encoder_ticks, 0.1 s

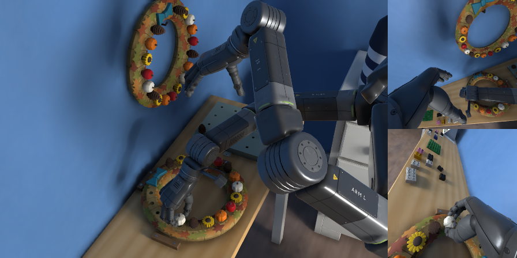R joints 83 10 -76 72 66 -59 10, 597 77 76, 0 0 -100, 64 77 1, 25, tips 15 25 124, 24 65 125, 6 65 125, -10 43 56, -22 42 51. L joints 137 9 -79 71 88 -102 62, 500 -12 482, 0 0 -100, -100 0 0, 96, tips 15 12 123, 21 -106 124, 4 -106 125, -13 -107 122, -28 -104 102. Torso joints 195. Base. Camera 315 853 1139, 21 -72 -66, -97 -23 -5
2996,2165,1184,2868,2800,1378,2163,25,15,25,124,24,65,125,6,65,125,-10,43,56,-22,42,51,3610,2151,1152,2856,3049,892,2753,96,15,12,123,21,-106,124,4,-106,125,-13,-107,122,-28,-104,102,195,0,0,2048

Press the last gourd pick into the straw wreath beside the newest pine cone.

2990,2163,1180,2863,2796,1380,2161,10,16,52,115,22,53,121,6,51,119,-10,42,56,-21,42,51,3610,2151,1152,2855,3049,892,2753,96,15,12,123,21,-106,124,4,-106,125,-13,-107,122,-28,-104,102,195,0,0,2048
